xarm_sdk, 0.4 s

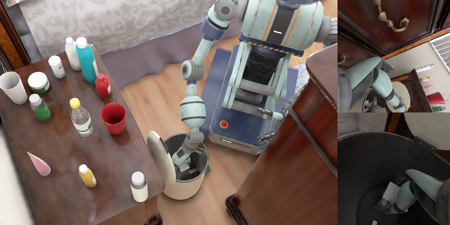R 570 -234 226, 0 20 -98, 70 -70 -14, 45, tips 16 17 124, 21 76 126, 4 77 126, -13 77 122. L 447 36 653, 34 -94 7, -92 -31 26, 96, tips 15 12 123, 21 -106 124, 4 -106 125, -13 -107 122. Camera 1222 -145 2029, -45 -12 -88, -30 95 2
right.set_servo_cartesian([570.4, -234.3, 225.7, -172.0, -8.0, 43.6])
right.set_gripper_position(398)
right.move_thumb(16.0, 16.7, 124.4)
right.move_index(21.3, 76.5, 125.7)
right.move_middle(4.0, 76.9, 125.7)
right.move_ring(-12.6, 76.6, 121.6)
left.set_servo_cartesian([447.0, 36.2, 653.4, 74.3, -74.4, 34.9])
left.set_gripper_position(850)
left.move_thumb(15.0, 12.0, 123.1)
left.move_index(21.1, -105.6, 124.2)
left.move_middle(4.0, -106.2, 125.3)
left.move_ring(-12.6, -106.9, 121.5)

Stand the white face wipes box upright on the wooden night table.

right.set_servo_cartesian([570.4, -234.6, 322.8, -171.8, -7.9, 43.6])
right.set_gripper_position(266)
right.move_thumb(16.0, 38.8, 119.4)
right.move_index(21.0, 62.9, 123.5)
right.move_middle(4.1, 69.7, 124.2)
right.move_ring(-12.4, 73.9, 121.0)
left.set_servo_cartesian([446.8, 36.3, 653.6, 74.2, -74.4, 35.0])
